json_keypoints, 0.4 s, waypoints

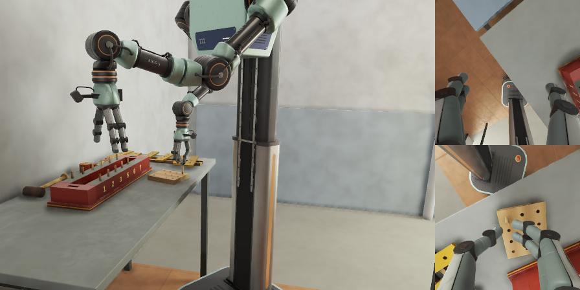R 92 -264 847, 6 7 -100, 96 26 8, 14, tips 0 -16 146, 12 15 146, -12 14 146. L 601 154 1055, 0 0 -100, 0 -100 0, 126, tips 0 75 145, 12 -74 147, -12 -74 147. Base. Camera 923 969 1222, -63 -75 -20, -77 64 2
{"right": {"points": [84.6, -272.9, 966.4, 75.3, -268.7, 845.6, 108.0, -260.0, 848.2], "thumb": [0.0, -16.4, 145.8], "index": [11.5, 15.0, 146.4], "middle": [-11.5, 14.4, 146.3]}, "left": {"points": [600.8, 154.2, 1175.2, 600.6, 81.2, 1055.1, 600.5, 227.3, 1055.2], "thumb": [0.0, 75.1, 145.4], "index": [11.5, -74.1, 146.5], "middle": [-11.5, -74.1, 146.5]}, "base": [0.0, 0.0, 0.000]}

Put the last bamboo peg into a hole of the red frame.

{"right": {"points": [85.8, -272.1, 936.7, 76.1, -268.1, 816.0, 109.5, -259.2, 818.5], "thumb": [0.0, -16.7, 146.1], "index": [11.5, 14.9, 146.3], "middle": [-11.5, 14.2, 146.2]}, "left": {"points": [601.1, 154.1, 1174.8, 600.8, 81.1, 1054.8, 600.7, 227.2, 1054.9]}, "base": [0.1, 0.0, 0.000]}
